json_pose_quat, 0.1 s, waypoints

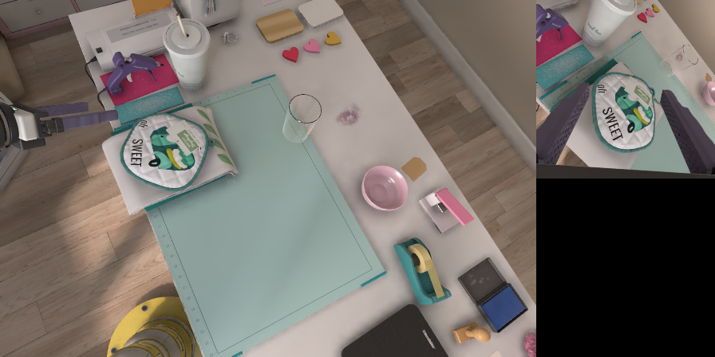R 495 157 243, 68 -46 -57, -18 -86 47, 80. Camera 248 -164 828, 35 -2 -93, 27 -95 13
{"arm": {"position": [0.495, 0.157, 0.243], "rotation": [0.262, 0.886, 0.011, 0.382], "gripper": 0.080}}

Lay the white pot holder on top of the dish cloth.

{"done": true}
